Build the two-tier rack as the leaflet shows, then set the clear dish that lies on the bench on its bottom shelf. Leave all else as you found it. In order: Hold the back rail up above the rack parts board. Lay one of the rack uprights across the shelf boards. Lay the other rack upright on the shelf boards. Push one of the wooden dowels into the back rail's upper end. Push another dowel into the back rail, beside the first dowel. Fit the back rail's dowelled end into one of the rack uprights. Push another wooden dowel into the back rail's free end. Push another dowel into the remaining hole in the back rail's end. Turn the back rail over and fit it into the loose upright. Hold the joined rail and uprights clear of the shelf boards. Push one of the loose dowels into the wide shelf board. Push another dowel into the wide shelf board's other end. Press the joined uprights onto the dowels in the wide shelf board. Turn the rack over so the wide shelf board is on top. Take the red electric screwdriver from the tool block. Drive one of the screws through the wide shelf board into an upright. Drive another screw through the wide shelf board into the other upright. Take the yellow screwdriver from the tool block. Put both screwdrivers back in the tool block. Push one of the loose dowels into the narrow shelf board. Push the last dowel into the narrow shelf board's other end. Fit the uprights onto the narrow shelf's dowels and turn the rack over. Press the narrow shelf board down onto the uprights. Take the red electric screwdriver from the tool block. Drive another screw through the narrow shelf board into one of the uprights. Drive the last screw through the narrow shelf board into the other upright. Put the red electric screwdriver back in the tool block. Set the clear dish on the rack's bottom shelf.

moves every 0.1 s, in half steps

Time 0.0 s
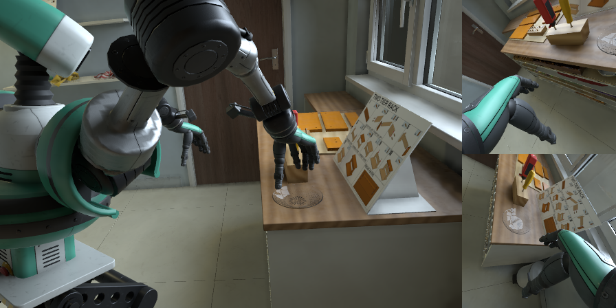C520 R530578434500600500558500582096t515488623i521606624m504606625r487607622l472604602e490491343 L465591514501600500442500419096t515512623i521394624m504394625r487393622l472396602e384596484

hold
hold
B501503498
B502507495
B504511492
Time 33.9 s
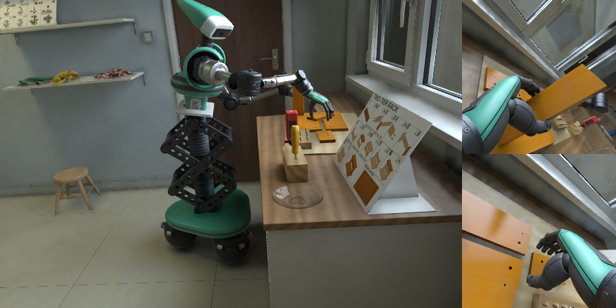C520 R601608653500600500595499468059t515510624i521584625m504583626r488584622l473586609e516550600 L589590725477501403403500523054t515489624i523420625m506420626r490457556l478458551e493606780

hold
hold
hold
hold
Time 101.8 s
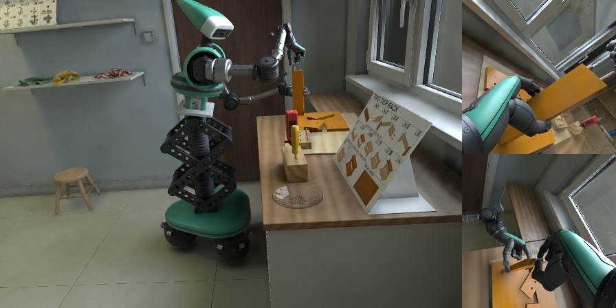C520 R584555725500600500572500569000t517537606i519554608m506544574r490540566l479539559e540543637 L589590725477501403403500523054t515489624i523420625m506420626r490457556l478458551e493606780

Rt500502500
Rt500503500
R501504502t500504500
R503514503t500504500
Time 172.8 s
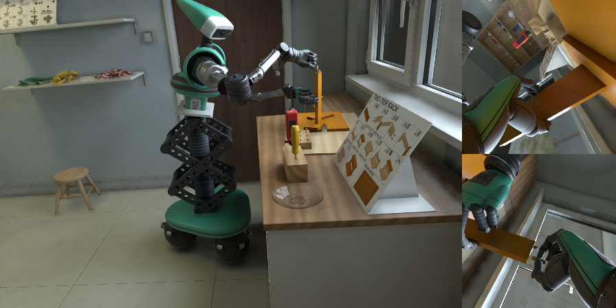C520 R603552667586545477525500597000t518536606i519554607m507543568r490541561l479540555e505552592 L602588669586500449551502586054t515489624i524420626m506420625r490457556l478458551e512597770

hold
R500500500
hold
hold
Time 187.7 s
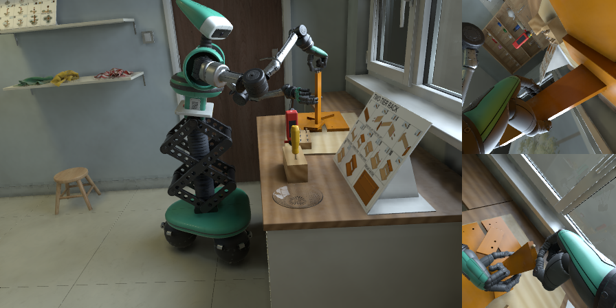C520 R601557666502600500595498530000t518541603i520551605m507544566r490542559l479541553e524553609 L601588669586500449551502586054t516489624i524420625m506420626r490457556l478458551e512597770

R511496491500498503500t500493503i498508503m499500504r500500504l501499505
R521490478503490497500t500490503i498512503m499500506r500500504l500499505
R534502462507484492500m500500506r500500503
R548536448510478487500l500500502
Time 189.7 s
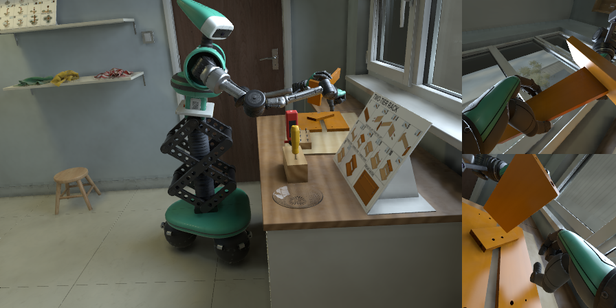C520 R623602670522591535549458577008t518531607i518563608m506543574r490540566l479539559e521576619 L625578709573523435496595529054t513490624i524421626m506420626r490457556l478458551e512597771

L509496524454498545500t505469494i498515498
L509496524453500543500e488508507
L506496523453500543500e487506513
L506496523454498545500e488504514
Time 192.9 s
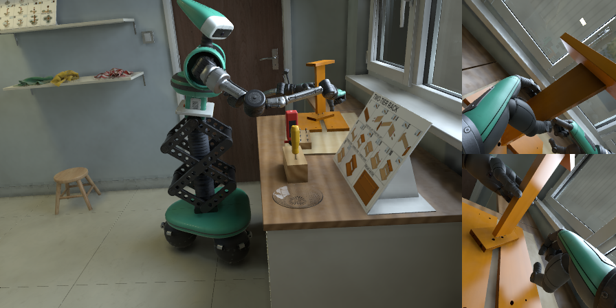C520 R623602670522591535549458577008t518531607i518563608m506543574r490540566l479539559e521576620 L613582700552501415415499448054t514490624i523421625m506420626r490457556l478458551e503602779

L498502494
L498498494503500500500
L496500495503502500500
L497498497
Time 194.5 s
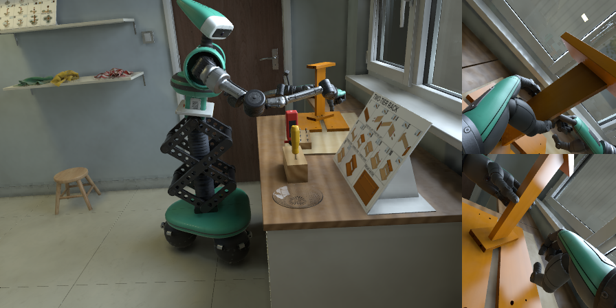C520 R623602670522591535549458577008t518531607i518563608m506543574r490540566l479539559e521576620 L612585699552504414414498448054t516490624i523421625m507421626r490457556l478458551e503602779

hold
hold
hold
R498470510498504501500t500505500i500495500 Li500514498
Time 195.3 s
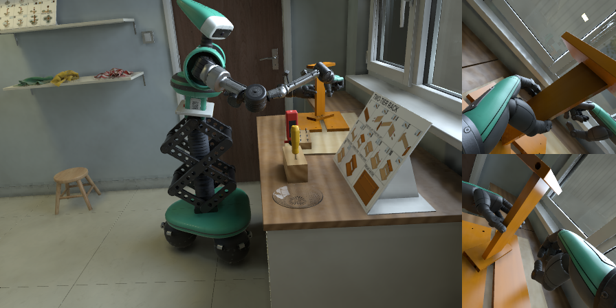C520 R621583675520594528558465574000t518536607i519556608m506543574r490540566l479539559e523570616 L612585698552505414414498448054t516490624i524421625m507421626r490457556l478458551e503602779

R487384538489518512500t500502500i500495500
R484386544488520514500t500503500i500496500
R485392548488520514500i500497499
R485404548487520513500t500504499
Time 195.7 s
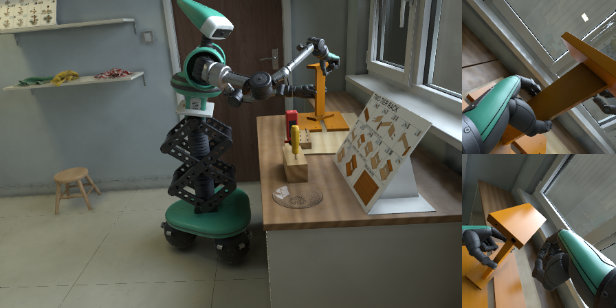C520 R618560684514597517571478567000t518538607i519552608m506543574r490540566l479539559e530558619 L612585698552505414414498448054t516490624i524421625m507421626r490457556l478458551e503602779

R485412548486522514500t500505499
R483426549486522514500t500503498i501496498
R483438552486522514500t501505496i502493496m500500497r500500497l500500497
R485460551486522514500t500501498i500497498l501500497
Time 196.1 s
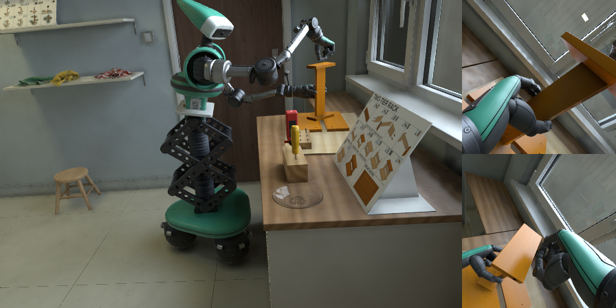C520 R614546694506600505583492556000t518540606i521550607m506544572r490540564l479539558e537545629 L612585698552505415414498448054t516490624i524421625m507421626r490457556l478458551e503602779

R485480545487520513500i499498499m500500497r500500497
R491510528492514509500t500502499m500500497r500500497l500501498
R497528513m500500497r500501498e501500502
R501522502t500502499e498506494
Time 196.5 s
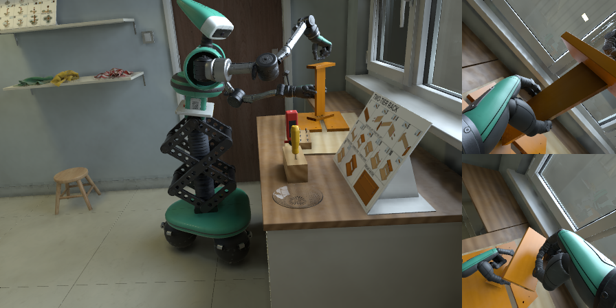C520 R613548699501600500587500549000t517539606i519551608m506544569r490541561l479540555e539541635 L612585698552505414414498448054t516490624i524421625m507421626r490457556l478458551e503602779

hold
R498500501
hold
Rt500501499 Lt500468494
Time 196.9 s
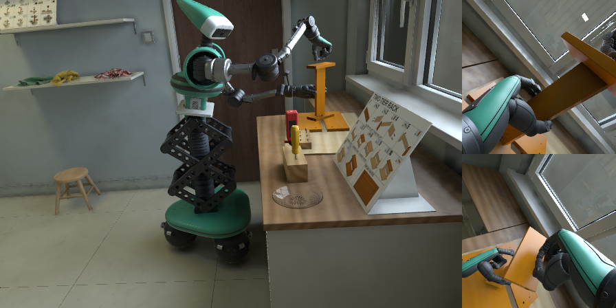C520 R613548699501600500587499549000t517539606i519551608m506544568r490541561l479540555e539541635 L612585699552505414414498448054t516490624i524421625m507421626r490457556l478458551e503601779

R500500497
hold
Ri501499499
R499508498500500503500
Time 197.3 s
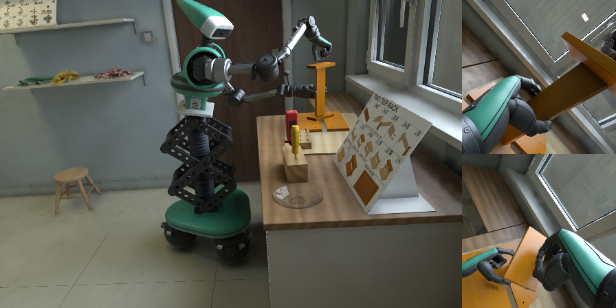C520 R613549699501600500587499549000t517539606i520551607m506543568r490541561l479540555e539541634 L612585698552505414414498448054t516490624i524421625m507420626r490457556l478458551e503601779

R502520496
R502526496
R500524497 L500502500
R500520500 L500504500
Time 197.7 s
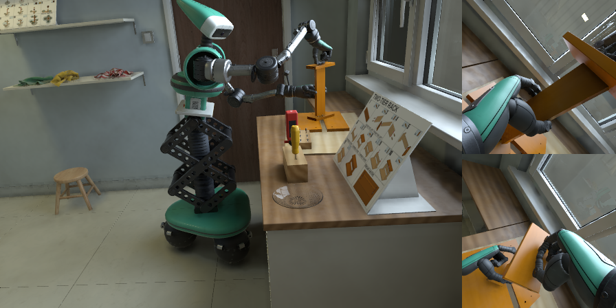C520 R613553698500600500587500549000t517539606i520550606m506543568r490541561l479540555e539544633 L612585698552505414414498448054t515490624i524421625m507420626r490457556l478458551e503601779

R500524500 L500508500
R500528500t501505498i500496499 L500508500
R500534497t503516491i502487492 L500510497
R502540496t504524483i504479484m500501499r500501498l500500499 L500514497
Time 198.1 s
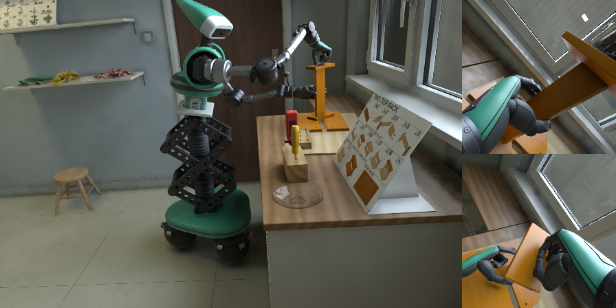C520 R613555699501600501587498549000t517540604i520550605m506544568r490541561l479540555e538545633 L612586699552504415414498448054t515488625i524420625m507419626r490457556l478458551e502602779

R501544494t505526482i505477483m500500497l500501498 L502516499
R501546494t505525482m500500497r500500497 L502516499
R502550493m500500497r499501497l500501498 L503518497t499471494i498517498m499517496
R503552495i505477482m500501498l500501498
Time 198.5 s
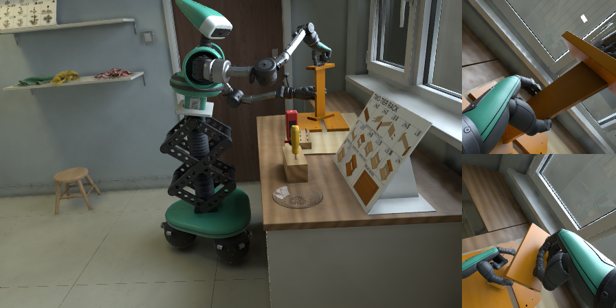C520 R613555699502600503587497549000t517541604i520551605m506544564r490542557l478542552e538546632 L612587699552504414414499448054t517488625i525419626m508419626r490457556l478458551e502602778

Rm500501498
Rr500501499
hold
hold
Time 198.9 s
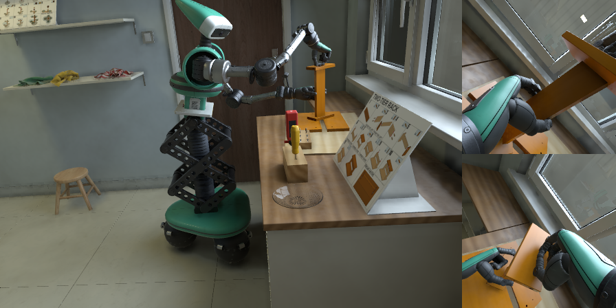C520 R612555699503600503587496549000t517541604i520551605m506545563r490543556l478542551e538546632 L612587699552504414414499448054t517488625i525419626m508419626r490457556l478458551e501602778

R503556495
R503558495
Rt505524483
Ri505476483
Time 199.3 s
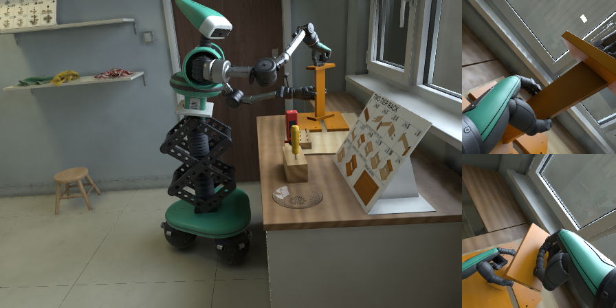C520 R612555699503600503587496549000t517541603i520552605m506545563r490543556l478542551e538547632 L612587699552504414414499448054t517488625i525419626m508418626r490457556l478458551e501602778

R503558495
hold
hold
hold
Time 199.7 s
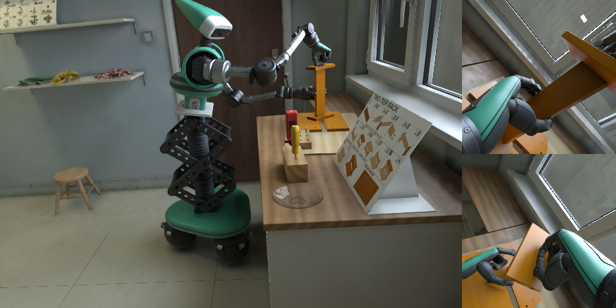C520 R612555699503600503587496549000t517541603i520552605m506545563r490543556l478542551e538547632 L612587699552504414414499448054t517488625i525419626m508419626r490457556l478458551e501602778

hold
R503528495t505522485i505478485
R503498495t502511494i502489494m500499504r500499502l501498502 Lt497472494
R500462490498500501500t501497501i499504501m500499506r500498507l501496504
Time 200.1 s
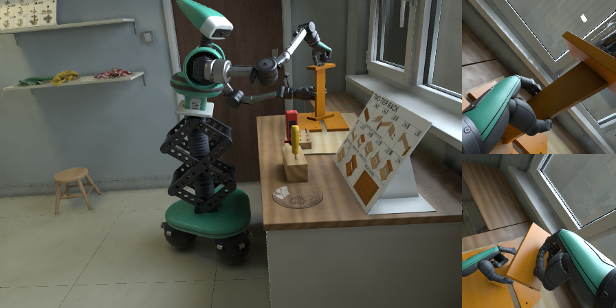C520 R613554699500600501587500549000t517541605i520551606m506544565r490542558l478541553e538545633 L612587698551503414414499449054t518488625i525419626m508419626r490457556l478458551e501603778

R491432479503500495500t500489503i498512502m500499509r500498508l501498507
R479442442e485478453 L500514500
R472476407t500493501m500500505r500499503 Lt496470494m498516496
R473496390r500500502l500500502
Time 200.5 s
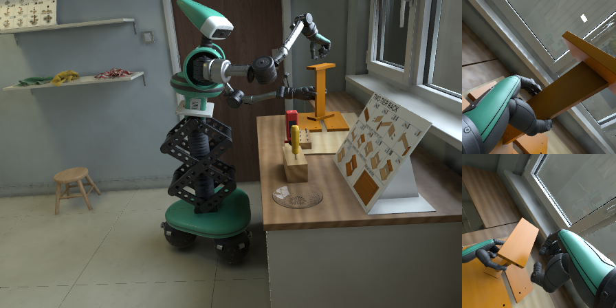C520 R608544685503600503587496549007t517531607i518563608m506543574r490540565l479539559e535542624 L612587699551504414414499448054t518489624i525420626m508419626r490457556l478458551e502603778

R474500395 L502512499
R476500406r500500501 L500500500501500502500
R476500416 L498484501
R480500427 L497466500
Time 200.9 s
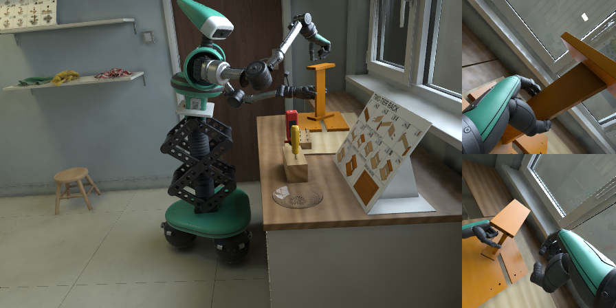C520 R602544666503600503587496549007t518531606i518563608m506543574r490540566l479539560e527545611 L612586699552505414414498448054t513489624i524420626m506419626r490457556l478458551e502602780

R481500435 L497450500499500498500
R487498462 L497446500e513490503
L496454501t506470494i499514497e510492500
L498472501e507494502
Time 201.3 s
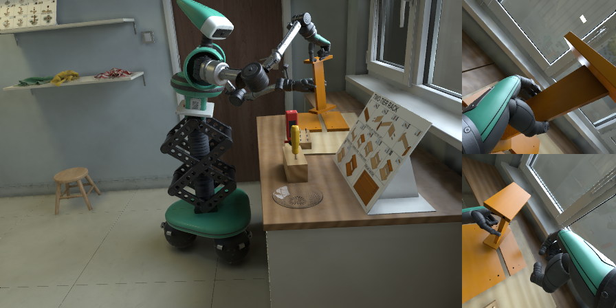C520 R600543659503600503587496549007t518531606i518563608m506543574r490540566l479539560e523546606 L611576699551504414414499448054t510489624i524421625m506419626r490457556l478458551e505600781

R501502502500500500500 Le504496502
R500502500 L500498500t506469494i499514498
hold
hold
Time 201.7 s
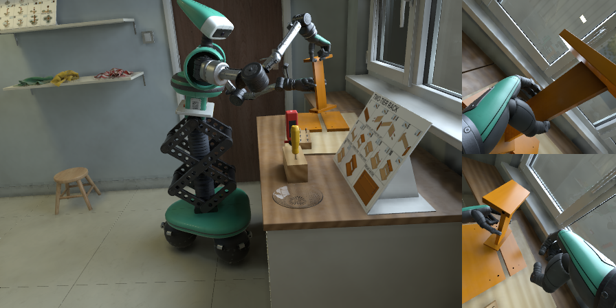C520 R600544659503600503587496549007t518531606i518563608m506543574r490540566l479539560e523546606 L611575699551504414414499449054t512489624i524420625m506419626r490457556l478458551e506599781

hold
Lt506469494i499515498
R498502501
L497500500
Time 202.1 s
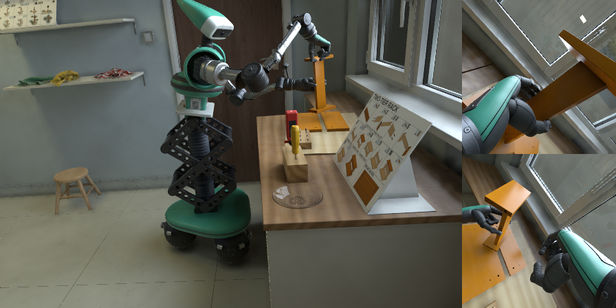C520 R600544659503600503587496549007t518531606i518563608m506543574r490540566l479539560e523546606 L611575699551504414414499449054t515489624i524420625m506420626r490457556l478458551e506599781

hold
hold
hold
hold
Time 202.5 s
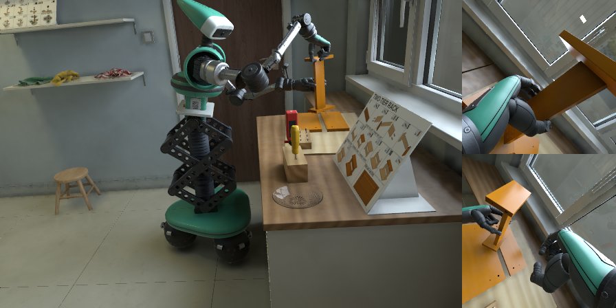C520 R600544659503600503587496549007t518531606i518563608m506543574r490540566l479539560e523546606 L611576699551504414414499449054t515489624i524420625m506420626r490457556l478458551e506600781

B500503493
B499510477
B499518460
L498496504499498498500 B499522451
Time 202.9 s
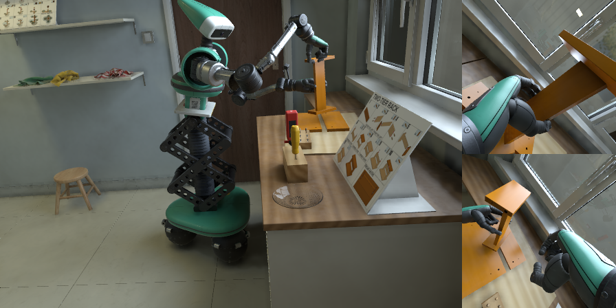C520 R595544652503600503591496542007t518531606i518563608m506543574r490540566l479539560e516546605 L609575690544504410410499456054t515489624i524420625m506420626r490457556l478458551e510600782

B499521452
B498516463
B499508480
hold
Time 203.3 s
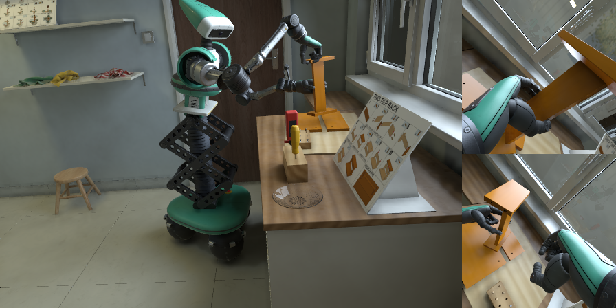C520 R589544646503600502594496534007t518531606i518563608m506543574r490540566l479539560e504546606 L607575683537503407407499463054t515489624i524420625m506420626r490457556l478458551e516600781

hold
L500500500
hold
hold
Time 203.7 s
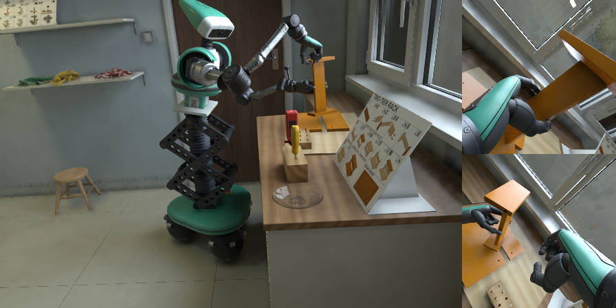C520 R589544645503600502594496534007t518531606i518563608m506543574r490540566l479539560e504546606 L607576682537503407407499463054t515489624i524420625m506420626r490457556l478458551e516600781

hold
hold
hold
hold
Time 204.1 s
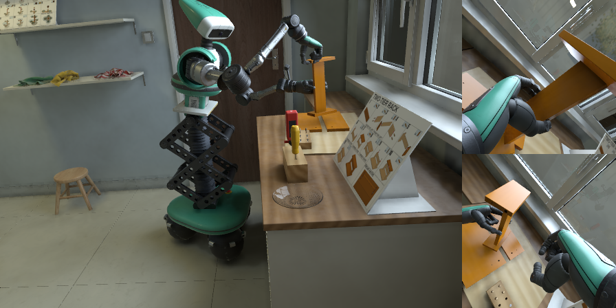C520 R589544645503600502594496534007t518531606i518563608m506543574r490540566l479539560e504546606 L607576682537503407407499463054t515489624i524420625m506420626r490457556l478458551e516600781

hold
hold
hold
hold
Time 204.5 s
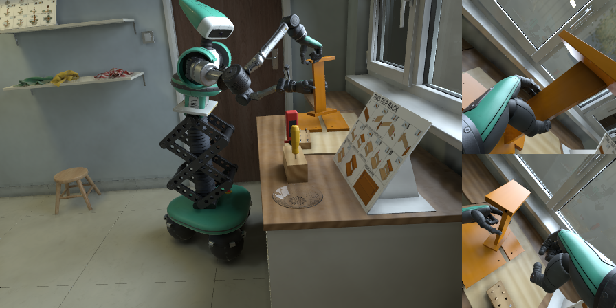C520 R589544645503600502594496534007t518531606i518563608m506543574r490540566l479539560e504546606 L607576682537503407407499463054t515489624i524420625m506420626r490457556l478458551e516600781

hold
hold
hold
R492526499 L499494508505494491500
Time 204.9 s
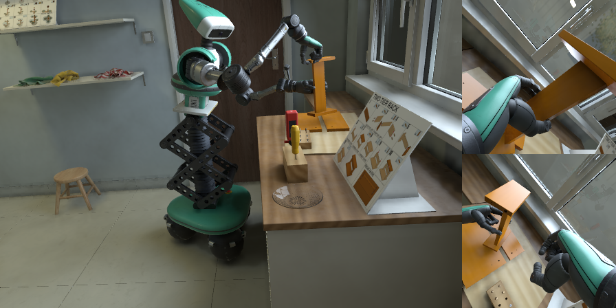C520 R589544645503600502594496534007t518531606i518563608m506543574r490540566l479539560e504546606 L607576683537503407407500463054t515489624i524420625m506420626r490457556l478458551e516600781

R485556497 L500492516509488480500
R479578493498500501500 L499492521513484469500
R477588490498498501500 L499490524517482463500e465522482
R474602490 L498490530521478460500e476512496
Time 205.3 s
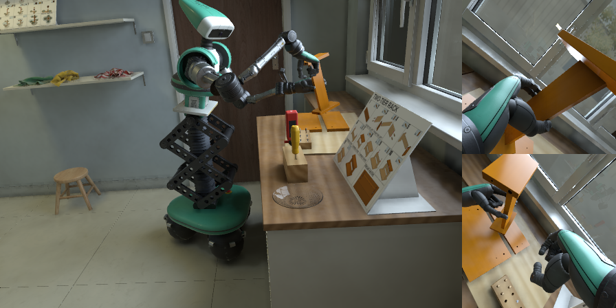C520 R585562644503600502594497534007t518531606i518563608m506543574r490540566l479539560e496553602 L608574688549503413415525453054t515489624i524420625m506420626r490457556l478458551e510604778

R472610491498498501500 L498488532523474456500e485506504
R471610493 L499492534528474455500e488506504
R471608493500498503500 L501494533532474457500e487506503
R474602493 L502496534534474460500e495502509
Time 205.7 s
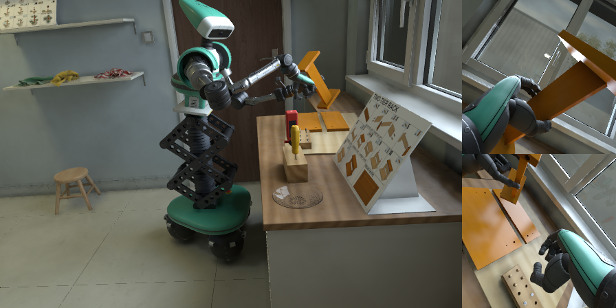C520 R579585642501600501594499535007t518531606i518563608m506543574r490540566l479539560e484559597 L609573695566502425439559448054t515489624i524421625m506420626r490457556l478458551e507605780

R477594493498500501500 L502496534537474460500
R479584493498500501500 L500496536538474461500
R482576494 L502496534540474463500
R485568494 L502498534542476466500
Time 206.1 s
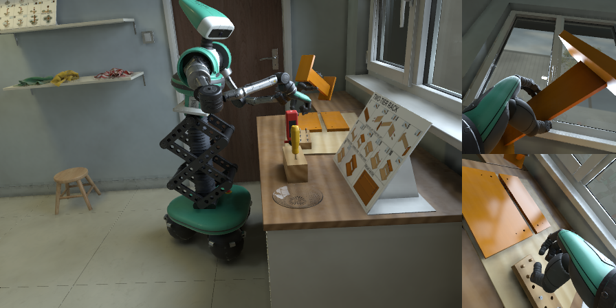C520 R575603641500600500593500536007t518531606i518563608m506543574r490540566l479539560e477562596 L610573703579501439468586460054t516490624i524421625m506421626r490457556l478458551e509604785

R487562497498500501500 L502498534545476469500
R493552498 L503496536546476471500
R498542501 L503496536547478472500
R498524501 L504496537548478474500e507482543
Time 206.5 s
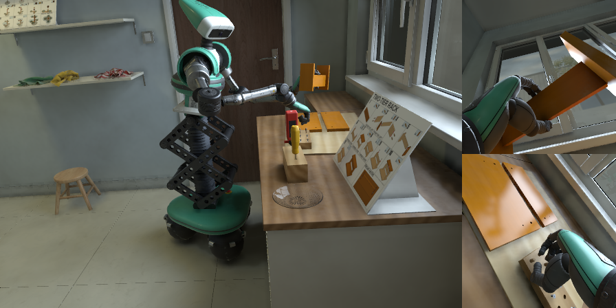C520 R574614640500600500593500536007t518531606i518563608m506543574r490540566l479539560e475565596 L611573711589501454493599489054t517490624i524421625m506421626r490457556l478458551e510601792

L504498537550478476500
L502496537552480479500
L502496537553480480500t500468494
L504496537553482483500
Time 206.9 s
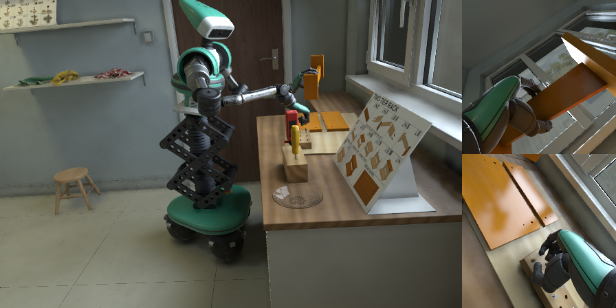C520 R574614640500600500593500536007t518531606i518563608m506543574r490540566l479539560e475565596 L612573720595501469508596527054t516490624i524421625m506421625r490457556l478458551e509598801

L504498537553482483500
L504498537554484485500
L503498539555484489500e488478543
L503496539557484490500
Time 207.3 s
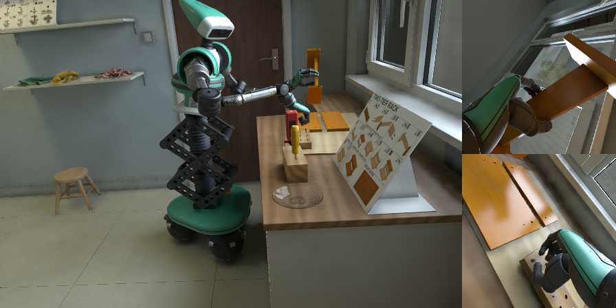C520 R574614640500600500593500536007t518531606i518563608m506543574r490540566l479539560e475565596 L614573729598500481512576564054t516490624i524421625m507421625r490457556l478458551e507594810

L503496539557486490500
R500500500 L506498539556488493500
L506496539556488493500
L504498540557490495500
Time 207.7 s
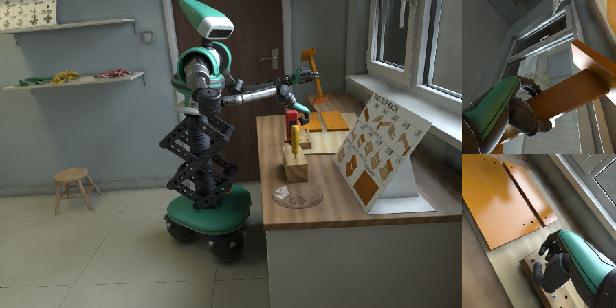C520 R574614640500600500593500536007t518531606i518563608m506543574r490540566l479539560e475565596 L615573737600500491509542590054t516490624i524421625m507421625r490457556l478458551e504592815

L504498540559490496500
L505496542557492498500
L505496542558492499500
L505494542558494499500e508474522
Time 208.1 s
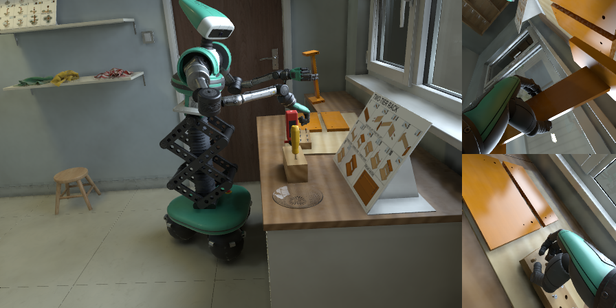C520 R574614640500600500593500536007t518531606i518563608m506543574r490540566l479539560e475565596 L616573746600500497503499600054t516490624i524421625m507421625r490457556l478458551e502589819

L504496540558494499500e511466527
L504498540558496499500e516454533
L505498542558496499500e517454530
L505502542558496502500e516460523
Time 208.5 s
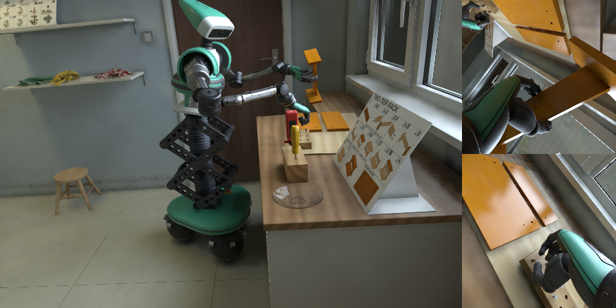C520 R574614640500600500593500536007t518531606i518563608m506543574r490540566l479539560e475565596 L617573755600499500500457590054t516490624i524421625m507421625r490457556l478458551e505581825

L504504540558498502500e517462517
L504506540558498502500t499468494
L505506542558498502500
L505506542558500502500
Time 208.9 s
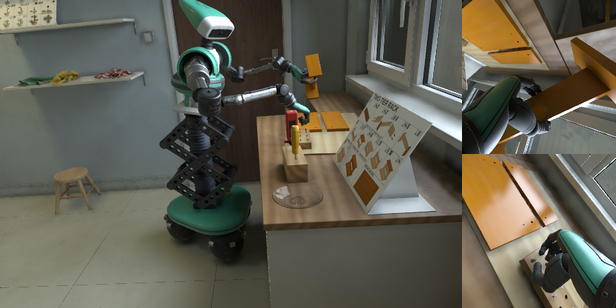C520 R574614640500600500593500536007t518531606i518563608m506543574r490540566l479539560e475565596 L619575764600500501499423563054t514489624i524420625m507420625r490457556l478458551e508573829

L505506542558500502500
L504506540558500502500t502469494m499516495
L504506537555502502500
L504506533547502501500
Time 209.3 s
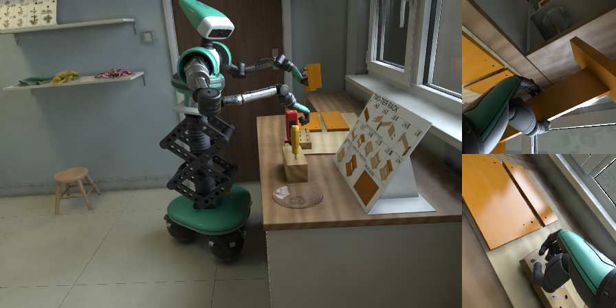C520 R574614640500600500593500536007t518531606i518563608m506543574r490540566l479539560e475565596 L620577772600500499500404527054t514489624i524420625m506419625r490457556l478458551e511567830

L504504530542500502500
L503504526537500501500
L502502522531500501500t504470494m500516496
L500500513520500499500
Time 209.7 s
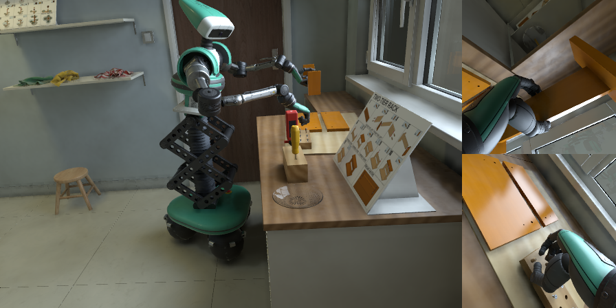C520 R574614640500600500593500536007t518531606i518563608m506543574r490540566l479539560e475565596 L621578778600500499500400501054t514489624i524420625m507419625r490457556l478458551e512566830

hold
hold
hold
hold
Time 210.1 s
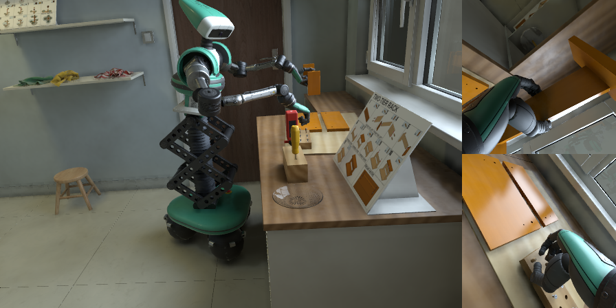C520 R574614640500600500593500536007t518531606i518563608m506543574r490540566l479539560e475565596 L621578778600500498500400500054t515489624i524420625m507419625r490457556l478458551e512565830

R499498498
L499498498
hold
hold
